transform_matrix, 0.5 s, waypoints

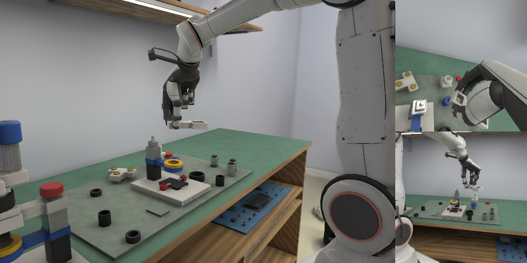R 665 9 199, 1 1 -100, 96 -27 0, 31, tips 22 42 176, 33 94 177, 9 94 177, -15 61 80, -31 60 72. Base. Camera -117 462 359, 80 -56 -21, -57 -82 1
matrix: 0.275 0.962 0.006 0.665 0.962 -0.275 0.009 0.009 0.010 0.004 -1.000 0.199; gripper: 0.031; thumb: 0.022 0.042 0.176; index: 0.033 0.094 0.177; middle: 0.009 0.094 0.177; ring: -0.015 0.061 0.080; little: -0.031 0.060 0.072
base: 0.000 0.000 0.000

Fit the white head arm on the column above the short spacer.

matrix: 0.752 0.659 0.002 0.653 0.659 -0.752 0.001 0.061 0.003 0.001 -1.000 0.199; gripper: 0.016; thumb: 0.026 0.077 0.163; index: 0.031 0.076 0.172; middle: 0.008 0.077 0.170; ring: -0.014 0.060 0.079
